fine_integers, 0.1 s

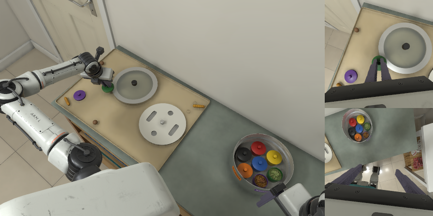R 416 -145 1155, 0 0 -100, 0 -100 0, 128. L 232 700 864, 19 26 -95, 80 -60 -1, 12. Base. Camera 155 -80 1808, 22 48 -85, 89 -46 -3
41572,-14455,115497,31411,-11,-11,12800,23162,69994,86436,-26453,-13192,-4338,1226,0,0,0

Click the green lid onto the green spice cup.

41565,-14432,115513,31419,-11,-6,12800,26021,65226,87138,-27363,-11771,-4418,24,-18,-1,5
